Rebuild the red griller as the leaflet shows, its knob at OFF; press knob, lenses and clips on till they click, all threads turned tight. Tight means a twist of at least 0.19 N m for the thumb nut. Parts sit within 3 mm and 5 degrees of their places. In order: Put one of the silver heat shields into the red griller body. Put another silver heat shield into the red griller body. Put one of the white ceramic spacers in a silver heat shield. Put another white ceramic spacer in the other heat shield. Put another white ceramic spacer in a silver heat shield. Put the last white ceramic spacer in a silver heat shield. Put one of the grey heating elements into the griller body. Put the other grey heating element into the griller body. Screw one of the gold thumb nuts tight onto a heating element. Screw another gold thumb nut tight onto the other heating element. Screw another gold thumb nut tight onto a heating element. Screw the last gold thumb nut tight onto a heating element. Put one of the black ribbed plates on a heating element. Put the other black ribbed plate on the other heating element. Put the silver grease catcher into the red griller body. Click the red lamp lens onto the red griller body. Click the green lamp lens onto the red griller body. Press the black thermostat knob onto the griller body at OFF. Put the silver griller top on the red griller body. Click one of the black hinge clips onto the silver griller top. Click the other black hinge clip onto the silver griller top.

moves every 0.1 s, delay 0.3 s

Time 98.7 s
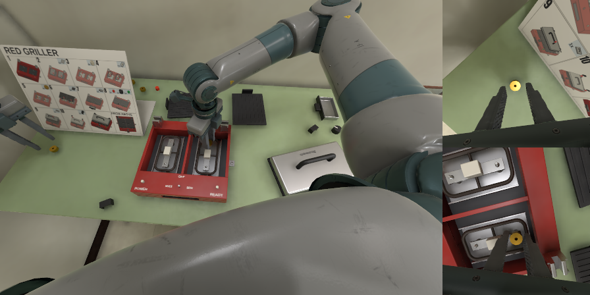C561 R490636325500600500537500593030e567553358 L341635325500600499558501581040e340546242

hold
R502499499501500500486
hold
R501499500
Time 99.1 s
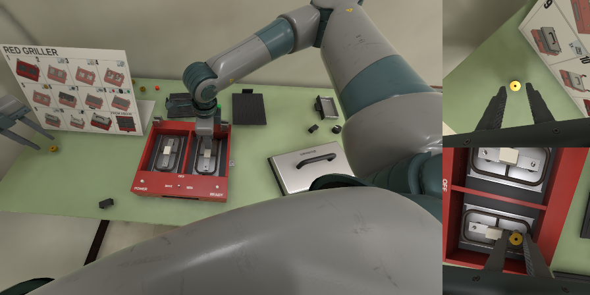C561 R490635325500600500501500600030e566550358 L341635325500600499558501581040e340546242

R501499500500500500500
R501499500500510500500
R501499500500532500500
R501499500500552500500
R501499500500562500500
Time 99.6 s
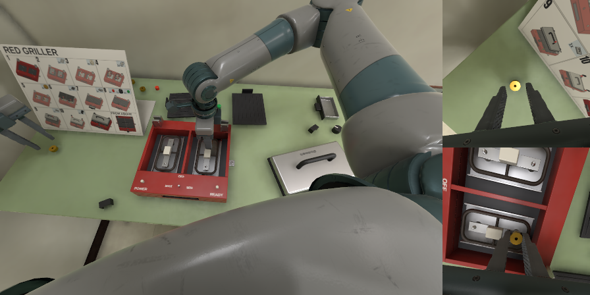C561 R490635325500600500501500600025e566550358 L341635325500600499558501581040e340546242

R501499500500564500500
R501499500500565500500
R501499500501565501500e503509499
R501499500501566501500
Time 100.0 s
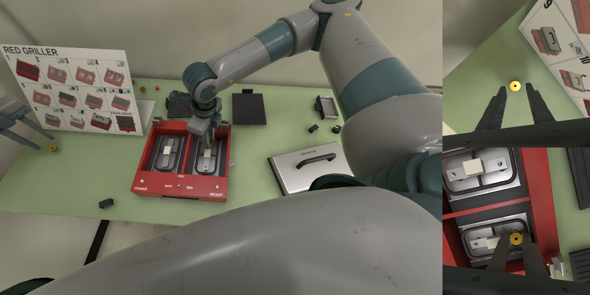C561 R490635325500600500551500586025e567553358 L341635325500600499558501581040e340546242

R501499499500565500500
R501499499500565500500
R501499499500565500500e501510499
R501499499500565501492
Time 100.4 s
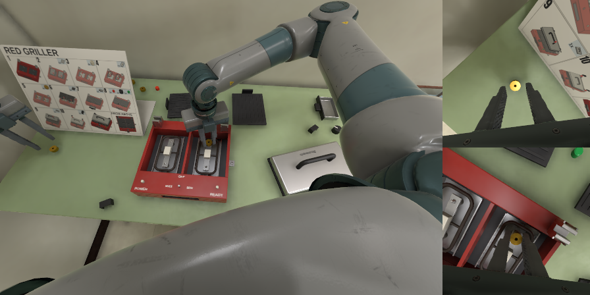C561 R490636325500600500598500521024e568557357 L341635325500600499558501581040e340546242

R501499499500566501500
R500499499500566501500
R500499499500565500500e500512498
R500499499500565500500
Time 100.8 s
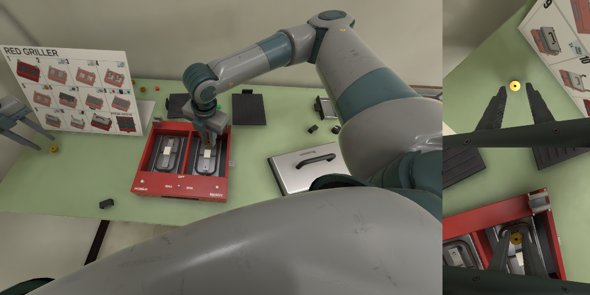C561 R490636325500600500582500442023e568561357 L341635325500600499558501581040e340546242

R500499499501565500500
R500499499501565501500e502511498
R500499500501565501500
R500499500501565501500
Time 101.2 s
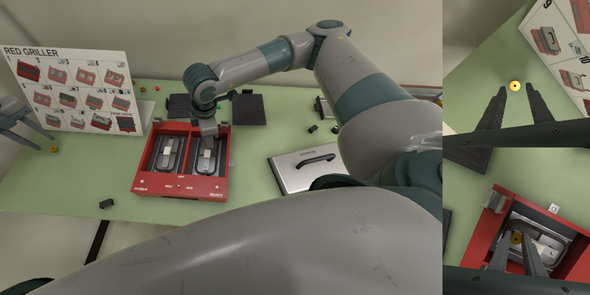C561 R490636325500600500513500401023e568566356 L340635325500600499558501581040e340546242

R500499500500566500500
R500499500500566500500e500512497
R500499500501565500500
R500499500501565500500
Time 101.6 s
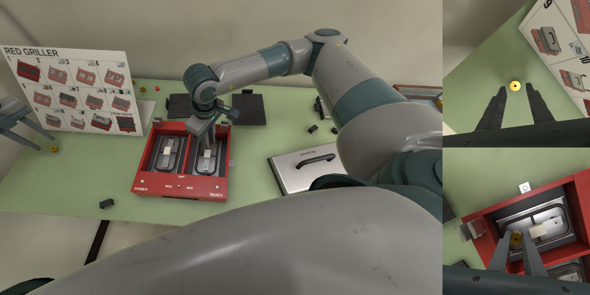C561 R490636325500600500436500423023e569570355 L340635325500600499558501581040e340547242

R501499500501565500500
R501499500501565500500e500512497
R501499500501555500500
R501499500501534500500
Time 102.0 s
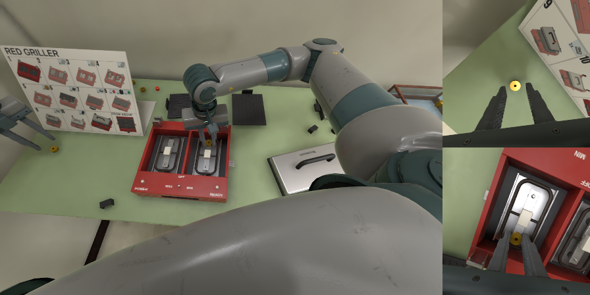C561 R490636325500600500400500495023e569575354 L340636325500600499558501581040e340547242

hold
hold
hold
hold
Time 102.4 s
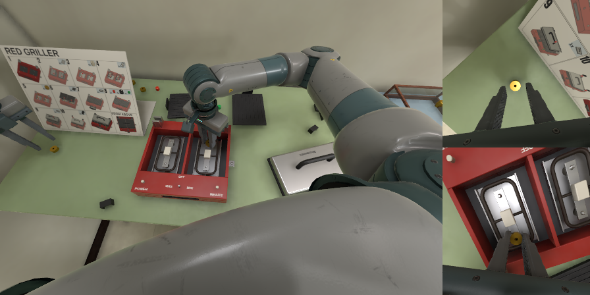C561 R490636325500600500419500559023e569579353 L341636325500600499558501581040e340547242

R501499500500500500510
R501499500500500500507
hold
hold
R502499499500489500500
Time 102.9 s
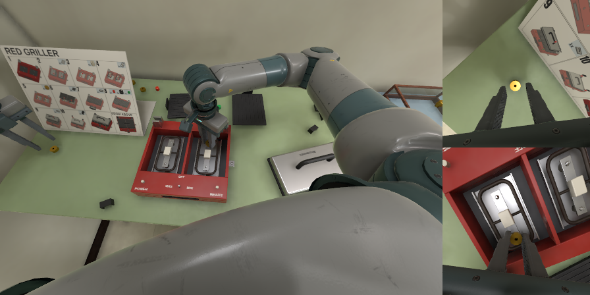C561 R490636325500600500421500561023e569580353 L341636325500600499558501581040e340547242

R502499499500468500500
R501499499500449500500
R501499499500438500500
R501499499500435501500e500484504
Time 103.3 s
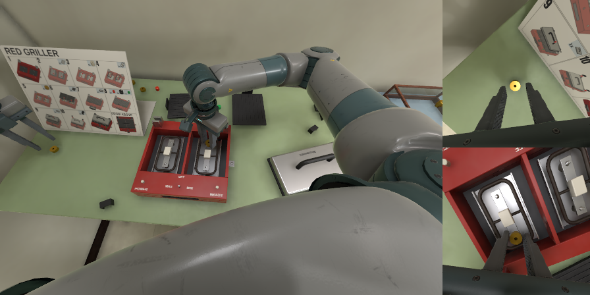C561 R490636325500600500419500558030e569579353 L341636325500600499558501581040e340547242

R501499500500435501500
R501499500500435501500
R501499499500435500500
R501499499500435500500
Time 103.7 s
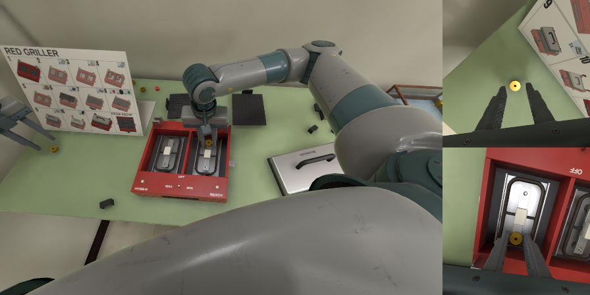C561 R490636325500600500400500492030e569575354 L341636325500600499558501581040e340547242

R501500499500435500500e499486503
R501499500500435500500
R501499500500435500500
R501499499500435500500
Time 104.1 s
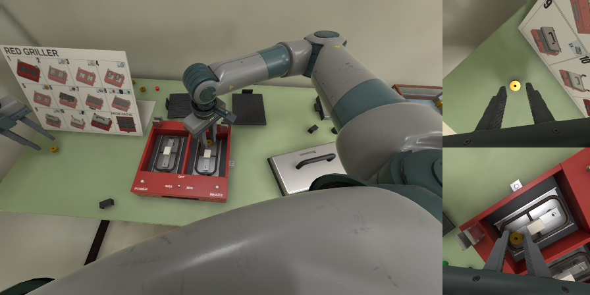C561 R490636325500600500438500421030e569570355 L341635325500600499558501581040e340546242

R502499499500435500500
R502499499500434500500e499487502
R501499499500434500500
R501499499500435500500
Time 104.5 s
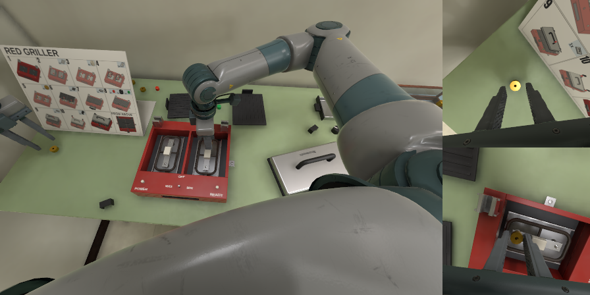C561 R490636325500600501505501400030e568565356 L341635325500600499558501581040e340547242

R501499500499435500500
R501499500500435500500e498489501
R501499500500435500500
R501499499500435500500
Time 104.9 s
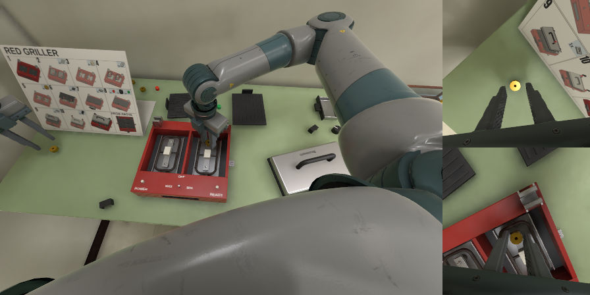C561 R490636325500600501583501445030e568561357 L341635325500600499558501581040e340546242

R502500499500435500500
R501500499500435500500e497489501
R501499499500435500500
R501499499500435500500
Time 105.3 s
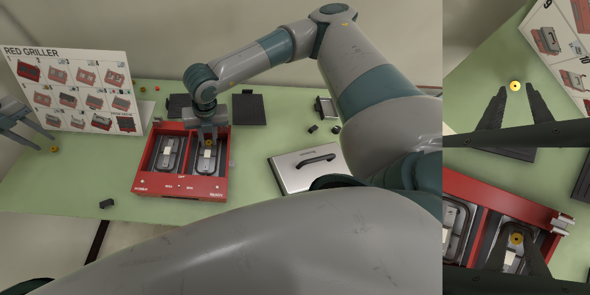C561 R490636325500600500597500523030e568557358 L341635325500600499558501581040e340546242

R502499499500435500500
R502499500501445500500e498489501
R501499500501466500500 Le501499503
hold
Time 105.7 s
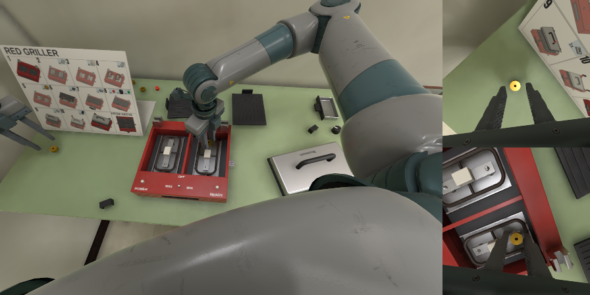C561 R490636325500600500549500587030e567553358 L341635325500600499558501581040e340546242

R501499499500497500500
R502500499500500500485
hold
hold
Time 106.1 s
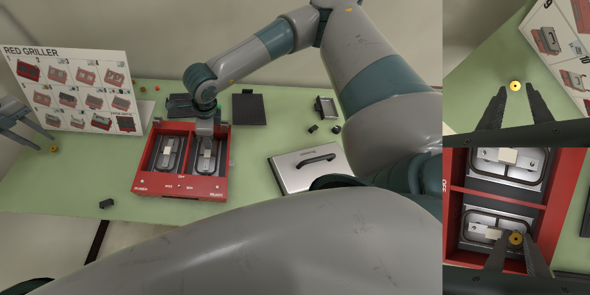C561 R490636325500600501501499600030e566550358 L341635325500600499558500581040e340546242

hold
R501499500500511500500
R501499500500532500500
R501499500500552500500
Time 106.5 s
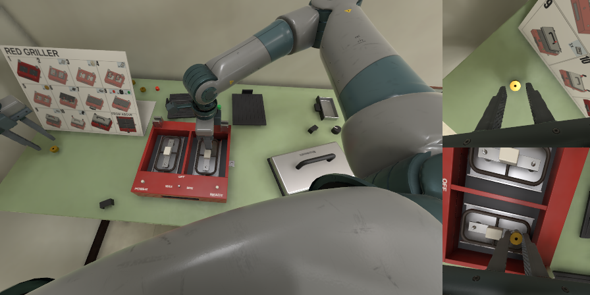C561 R490636325500600500501500600024e566550358 L341636325500600499558501581040e340546242

R501499499500562500500
R501499499500564500500
R501499499500565500500
R501499499500565500500e501511499
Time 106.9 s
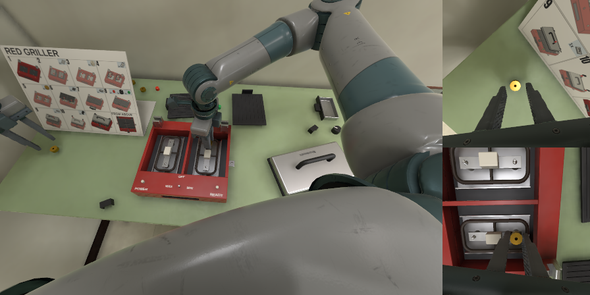C561 R490636325500600500533500594024e566552358 L341636325500600499558501581040e340546242

R501499499500565500500
R501499499500565500500
R501499499500566501500e502511498
R501499499500566501500
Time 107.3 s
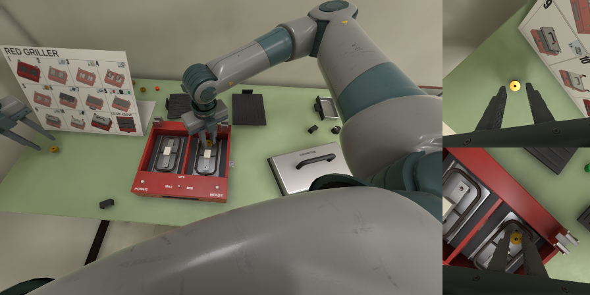C561 R490636325500600500592500540023e567557357 L341636325500600499558501581040e340546242

R501499499500565500500
R501499499500565500500
R500499499501565500500e500510499
R500499499501565500500
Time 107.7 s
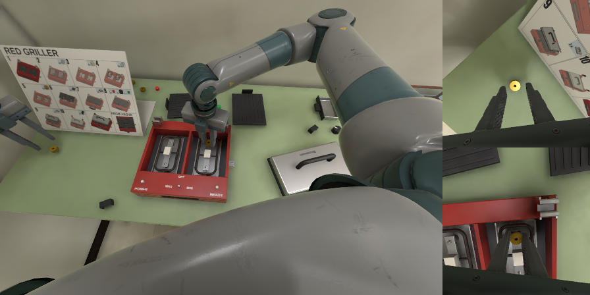C561 R490636325500600500591500460023e568560357 L341635325500600499558501581040e340546242

R500499499501565500500
R500499499500565501500
R500499499501566501500e502511498
R500499500501566501500
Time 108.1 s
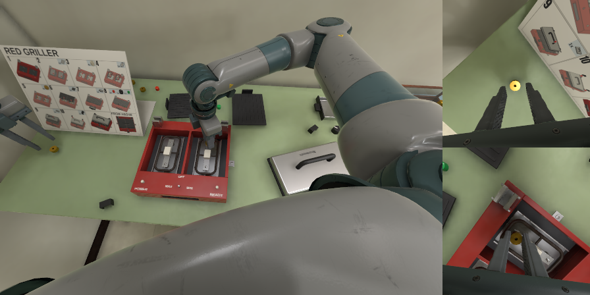C561 R490636325501600500533500406023e568564357 L340635325500600499558501581040e340546242

R500499500501565501500
R500499500500565501500
R500499500501565501500e501513497
R500499500501565500500
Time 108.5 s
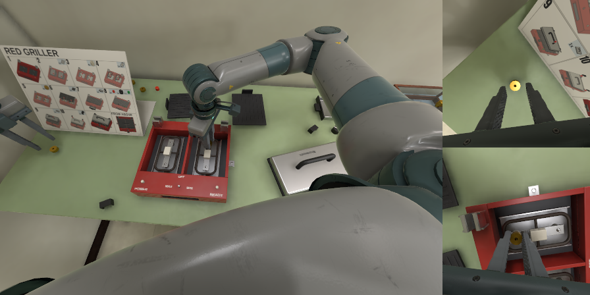C561 R490636325500600500453500412023e569569356 L340635325500600499558501581040e340546242

R500499500501565500500
R501498500500566500500e500512497
R501498500500566500500
R501498500500555500500
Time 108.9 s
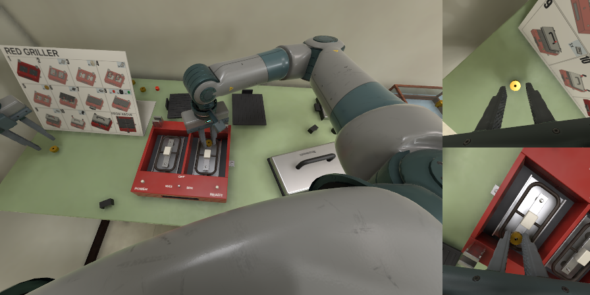C561 R490636325500600500403500475023e569574355 L340636325500600499558501581040e340546242

R501498500501533500500
hold
hold
hold
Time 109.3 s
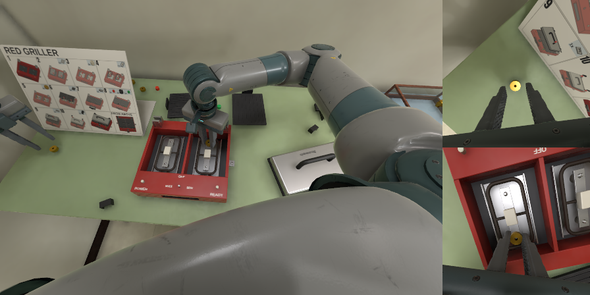C561 R490636325500600500414500551023e569578353 L341635325500600499558501581040e340546242

hold
R501498500500500500510
R501498500500500500506
hold
hold
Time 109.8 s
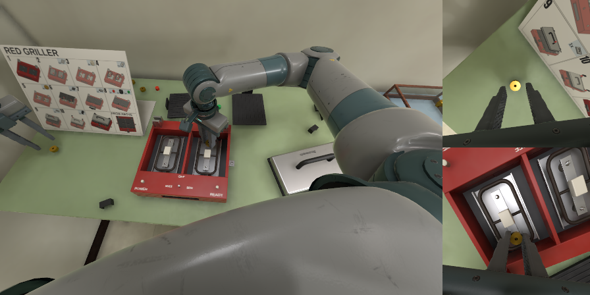C561 R490636325500600500421500561023e569579353 L341635325500600499558501581040e340546242

R501500499500490501500
R501500499500468501500
R502500499500449500500e501486504
R502499499501438500500
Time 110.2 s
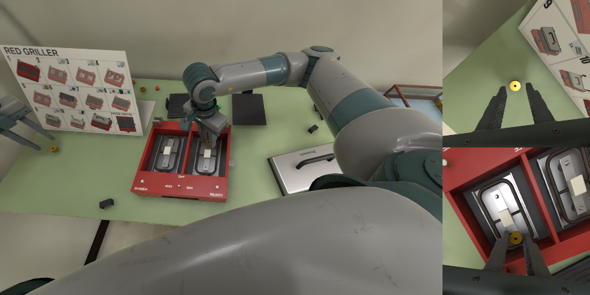C561 R490636325500600500421500561029e569579353 L341635325500600499558501581040e340546242

R501499499500436500500
R501499499500435500500
R501499500500435500500
R501499500500435500500
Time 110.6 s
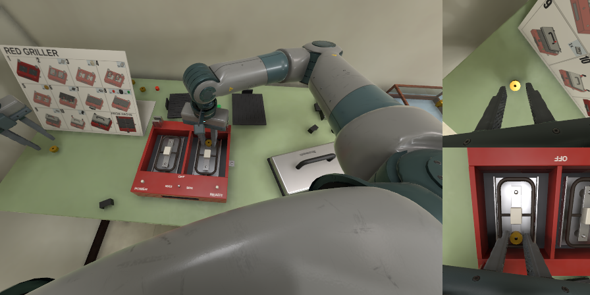C561 R490636325500600500401500513029e569575354 L341635325500600499558501581040e340546242

R501499499500435500500e499487503
R501499499500435500500
R501499499500434500500
R501499499499434500500e499488502
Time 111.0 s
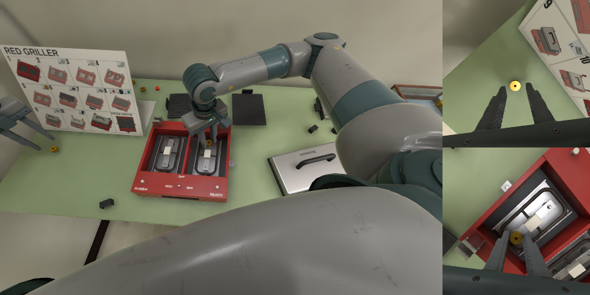C561 R490636325500600500423501436029e569571355 L341635325500600499558501581040e340546242

R501499499499435500500
R501499500500435500500
R502500500500435500500e499487502
R501499500500435500500
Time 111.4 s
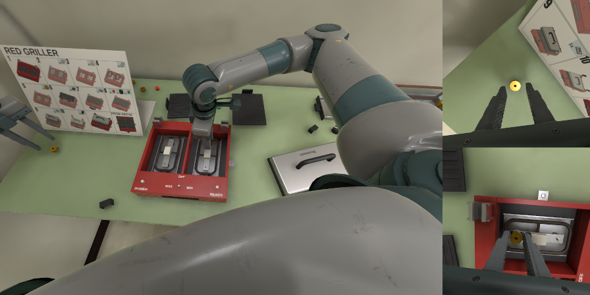C561 R490636325500600501495501400029e568567356 L341635325500600499558501581040e340546242

R501499499500435500500
R501499499499435500500
R502499499499435500500e499489501
R502499499500435500500
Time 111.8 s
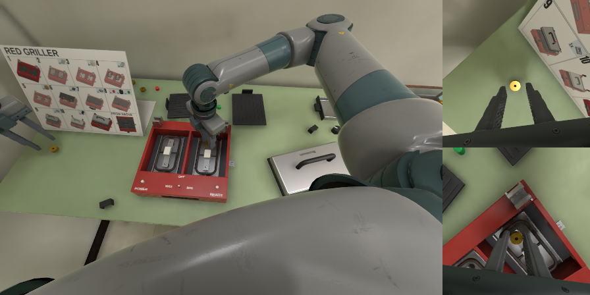C561 R490636325500600501570500428029e568562357 L341635325500600499558501581040e340546242

R501499499500435500500
R501499499500435500500
R501499500500435500500e498489501
R501499500500435500500
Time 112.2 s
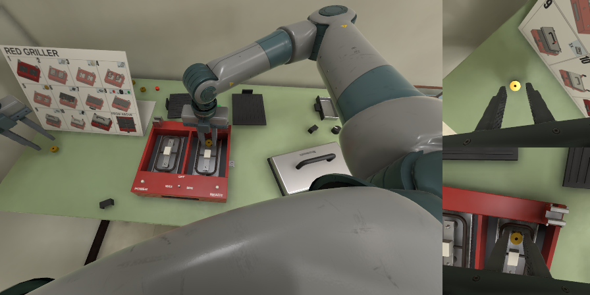C561 R490636325500600500600500503029e568558357 L341636325500600499558501581040e340546242

R501499499500435500500
R501500499500435500500e497488501
R501499500500445500500
R502499500500466500500
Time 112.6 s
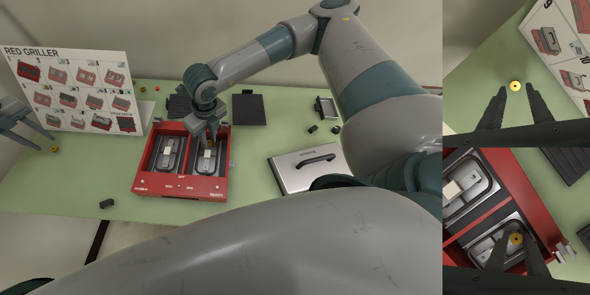C561 R490636325500600500566500575029e567554358 L341636325500600499558501581040e340546242

hold
hold
R501500499500500500486
hold
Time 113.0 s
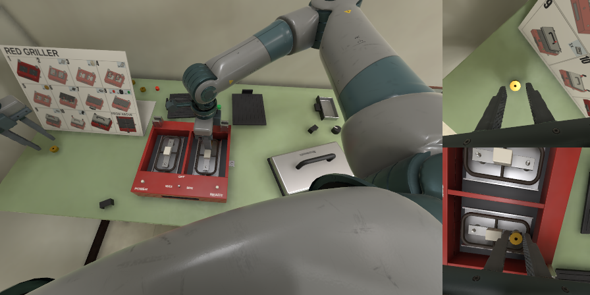C561 R490636325500600500504500600029e566550358 L341636325500600499558501581040e340546242

hold
hold
R501499500500510500500
R501499500500532500500
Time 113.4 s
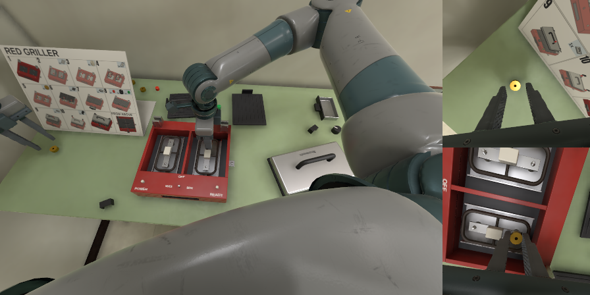C561 R490636325500600500501500600024e566550358 L341635325500600499558501581040e340546242

R501499500501551500500
R501499499501561500500
R501499499501564500500
R501499499500565501500e503509499
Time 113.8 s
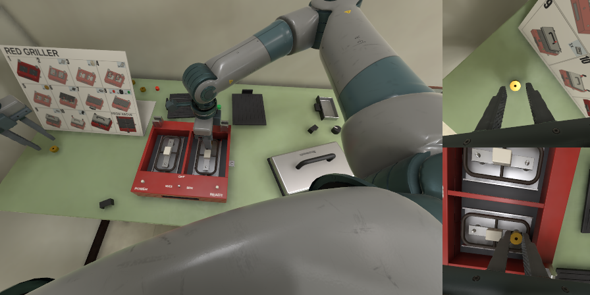C561 R490636325500600500516500599023e566551358 L341636325500600499558501581040e340546242

R501499499500565501500
R501499499500564501500
R501499499500564501500
R501499499500564501500
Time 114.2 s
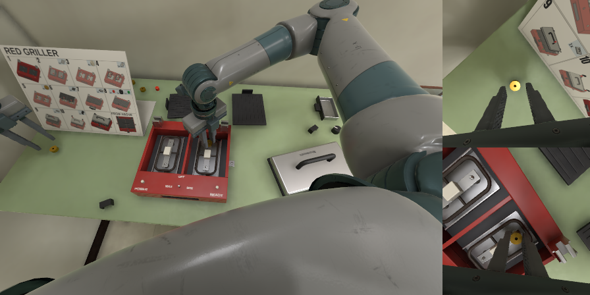C561 R490636325500600500581500558023e567555358 L341635325500600499558501581040e340546242

R501499499500565501500e501510498
R501499499500565501500
R501499499500565501500
R501499499500565500500
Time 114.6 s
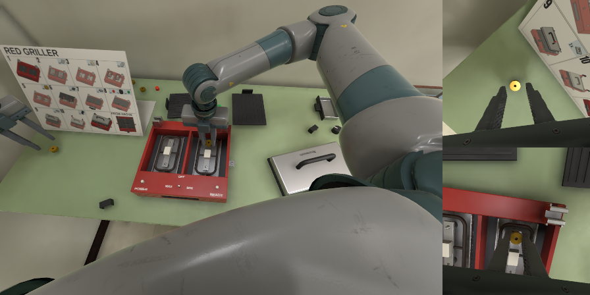C561 R490636325500600500598500481023e568559357 L341635325500600499558501581040e340546242

R500499499500564500500
R500499499500564500500e501509499
R500499499500558501500
R500499499501546501500
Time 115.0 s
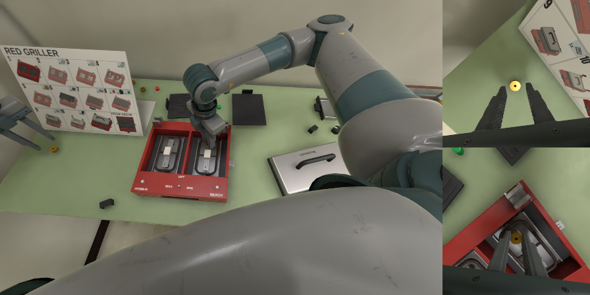C561 R490636325500600500553500415023e568563357 L341636325500600499558501581040e340546242

R500499500501534501500
R500499500500528500500
R500499500500526500500
R500499500500525500500
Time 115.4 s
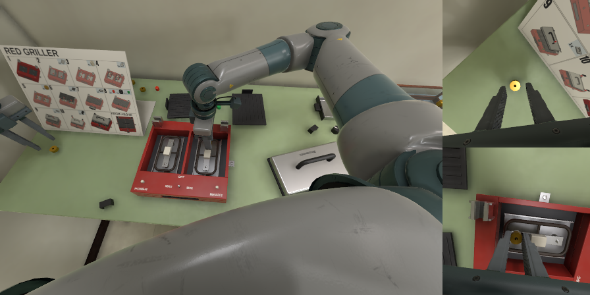C561 R490636325500600500484500401023e569567356 L340635325500600499558501581040e340546242

R500499500501525501500
R500499500501525501500
R500499500501525501500
R501499500500525500500
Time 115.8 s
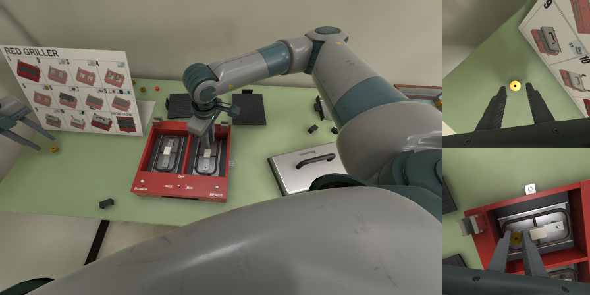C561 R490636325500600500451500413023e569569356 L340635325500600499558501581040e340546242

R501499500500526500500
R501499500500526500500e499503499
R501499500501523500500
R501499499500498500500
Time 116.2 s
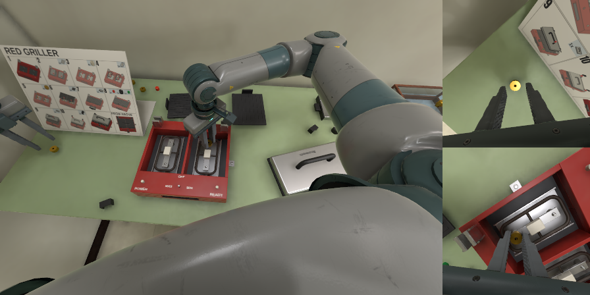C561 R490636325500600500427500432023e569571355 L340635325500600499558501581040e340546242

hold
hold
hold
hold
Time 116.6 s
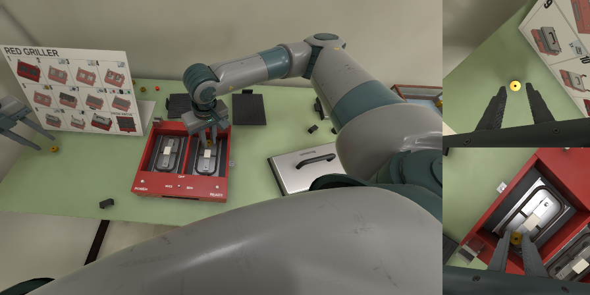C561 R490636325500600500413500450024e569572355 L341635325500600499558501581040e340546242

R502499499500504500500
R502499499500508500500
R501499499500509500500
hold
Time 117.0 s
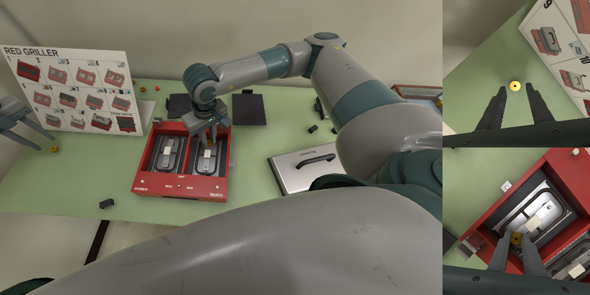C561 R490636325500600500417500444023e569572355 L341635325500600499558501581040e340546242

hold
hold
R501499499500501500510 L501506498
R501499499500501500507 L502513496
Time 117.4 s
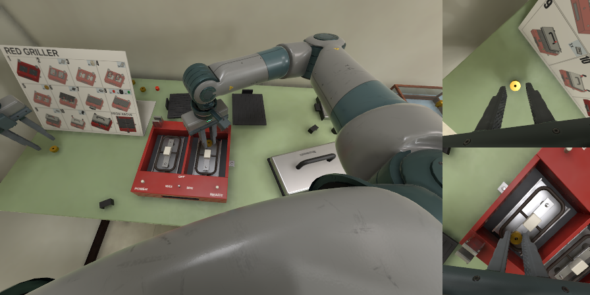C561 R490636325500600500413500450023e569572355 L341635325500600499558501581040e340546242

L502519496501500500500
R501498500 L501519497
R502490500 L501517498
R503479500 L501514498
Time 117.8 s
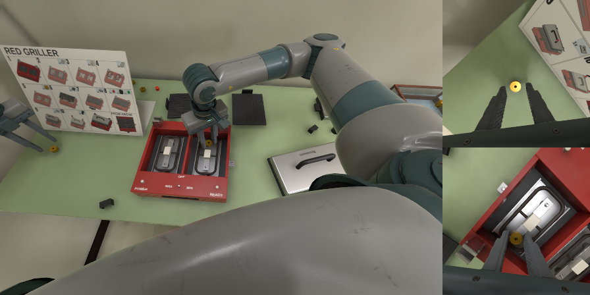C561 R490636325501600500413500451030e569572355 L341639324500600499558501581040e340547242

R507465500
R514456502 L502503499500500501475
R527455505
R540462507
